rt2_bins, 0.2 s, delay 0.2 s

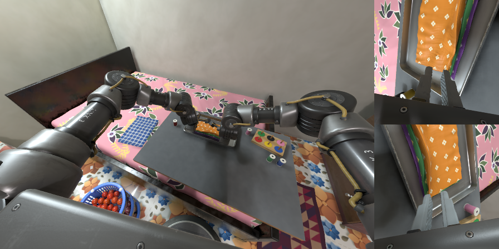R 616 -105 823, 55 -11 -83, 81 -17 56, 16. L 667 76 824, 56 -11 -82, -80 17 -57, 16. Base. Head 12 47. Camera 128 17 1398, 67 15 -73, 21 -98 0

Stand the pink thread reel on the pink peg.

0 128 128 128 128 128 128 218 128 128 128 128 128 128 217 128 128 128 128 128
